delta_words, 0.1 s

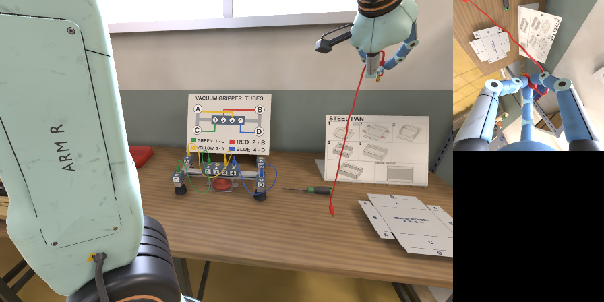R 319 55 462, 54 68 50, 45 -73 51, 8, tips 0 -9 144, 13 4 146, -12 5 145. Base. Camera 578, -1 47 88, 100 3 0

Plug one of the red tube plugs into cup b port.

R right 22 down 19 near 17 tipaway 0 close 8t500501499i491498496m508498496
